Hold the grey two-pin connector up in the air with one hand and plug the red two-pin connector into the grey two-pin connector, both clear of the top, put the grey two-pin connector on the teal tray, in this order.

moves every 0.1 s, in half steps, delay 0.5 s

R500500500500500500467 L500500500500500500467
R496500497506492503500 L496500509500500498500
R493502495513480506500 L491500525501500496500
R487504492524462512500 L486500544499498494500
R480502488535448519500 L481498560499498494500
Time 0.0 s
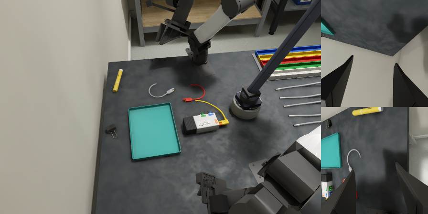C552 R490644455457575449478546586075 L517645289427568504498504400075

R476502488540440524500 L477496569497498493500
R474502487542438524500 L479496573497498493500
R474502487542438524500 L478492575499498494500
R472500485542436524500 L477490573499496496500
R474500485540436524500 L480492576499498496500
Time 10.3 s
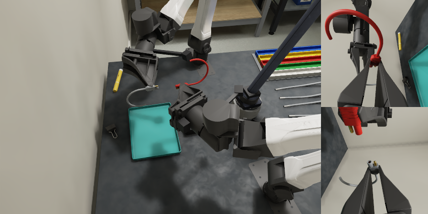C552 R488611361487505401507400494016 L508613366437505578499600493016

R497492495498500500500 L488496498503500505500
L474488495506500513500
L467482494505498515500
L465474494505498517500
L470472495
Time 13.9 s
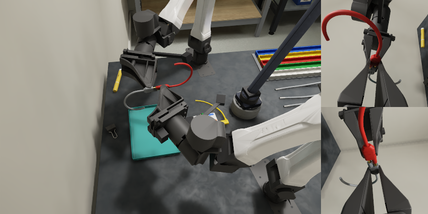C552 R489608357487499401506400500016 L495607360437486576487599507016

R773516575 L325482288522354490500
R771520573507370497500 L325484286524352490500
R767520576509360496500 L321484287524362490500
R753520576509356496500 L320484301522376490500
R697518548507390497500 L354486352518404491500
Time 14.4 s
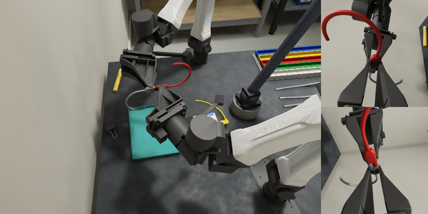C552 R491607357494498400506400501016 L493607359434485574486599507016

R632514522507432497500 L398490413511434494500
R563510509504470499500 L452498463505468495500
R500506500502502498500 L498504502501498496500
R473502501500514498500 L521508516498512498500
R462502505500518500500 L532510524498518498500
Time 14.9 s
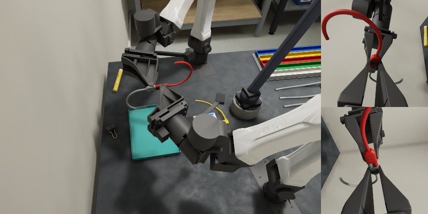C552 R492606357493497400506400502016 L493606359434485574485599507016

R479502504500508500500 L516508511499510496500
R500502502500498498500 L502506502501502496500
R504502501 L500504500501500496500
R502502500500498500500
hold
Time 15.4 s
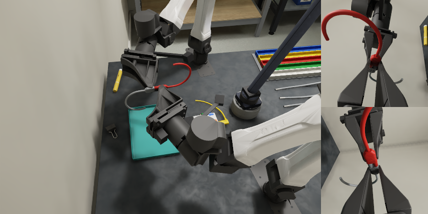C552 R488607357486499401506400500016 L495606360437485576485599507016

hold
L502504502500502498524
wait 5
L511506484
R500506500502500498500 L525508464500500498515
R496520499514504499500 L545508443
R492538501529510499500 L559502433500500500524
R487550502547514498500 L564500436
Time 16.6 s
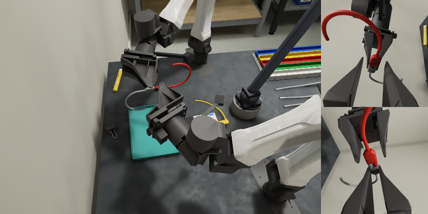C552 R488607357487499401506400500016 L495606360436485576485599507040

R489552504555516500500 L557500451
R493550507560516503500 L544504467
R494552509562518503500 L530504479
R492554511562516503500 L518502489
R490562512565516501500
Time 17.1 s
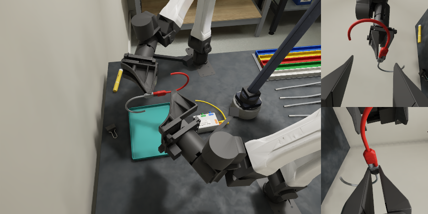C552 R487615357483514402503401485016 L503608349436487576487599507075

R490568512567518498500
R492568513567518498500
R490564512565516498500
R490564512565518498500
R490566512565518500500
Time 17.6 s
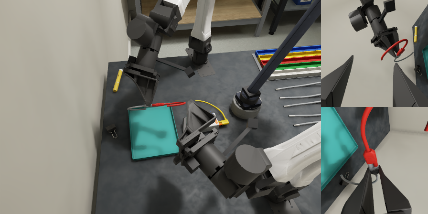C552 R485630359470560426497422437016 L510608343436486576487599507075

R494572513563516499500
R496578511553512499500
R497580508536510500500
R499566506522506502500
R498546502
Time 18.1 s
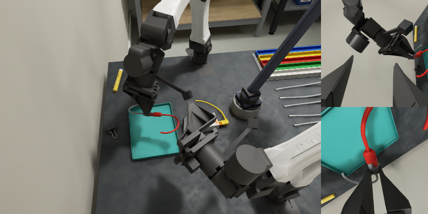C552 R483647363465590475484468407016 L510608343436486576487599507075

R498524500
hold
hold
hold
hold
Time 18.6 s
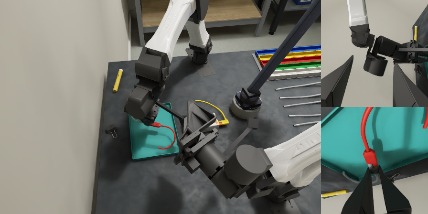C552 R482663366464593509476500403016 L510608343436486576487599507075

R501520506504504499500
R500530510505506497500
R502536511505508497500
R500536510505508497500
R499530508
R499522508502506498500
R499512506
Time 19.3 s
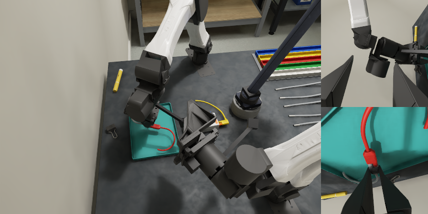C552 R481665365464593509474500403016 L510608343436486576487599507075

R499506506
R499504504
hold
hold
R497504504500502498510
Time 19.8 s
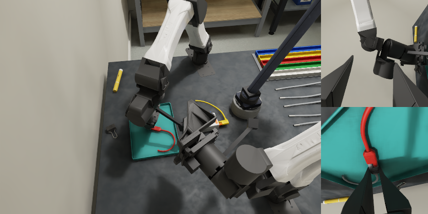C552 R482670367466593512470501405016 L510608343436486576487599507075

hold
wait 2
R502496500
R502478498
R505454497500500498512
R508430491
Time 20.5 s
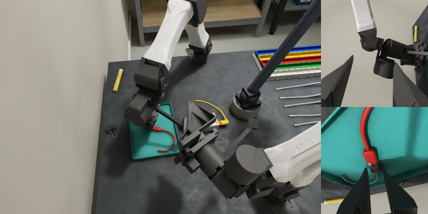C552 R481670367466593512469502405026 L510608343436486576487599507075

R510416490498500502530
R515406486
R514410488496500501516
R512420492
R507442495
hold
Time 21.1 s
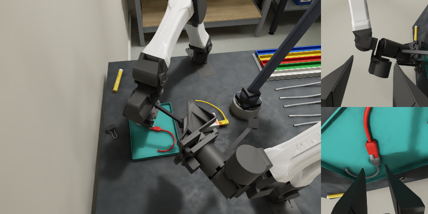C552 R482664367467593514470504405038 L510608343436486576487599507075

hold
hold
hold
hold
hold
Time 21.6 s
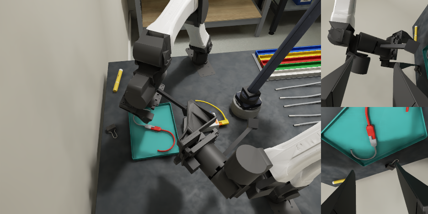C552 R485646366467593513470503405075 L510608343436486576487599507075

hold
hold
hold
hold
hold
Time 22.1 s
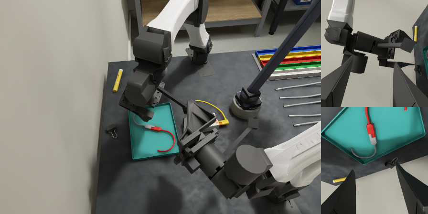C552 R485645366467593513470502405075 L510608343436486576487599507075

hold
hold
hold
hold
hold
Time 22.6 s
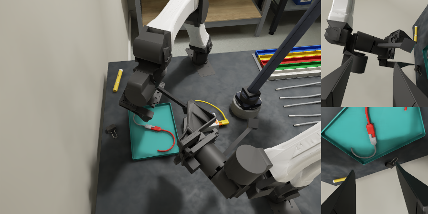C552 R485645366467593513470502405075 L510608343436486576487599507075

done
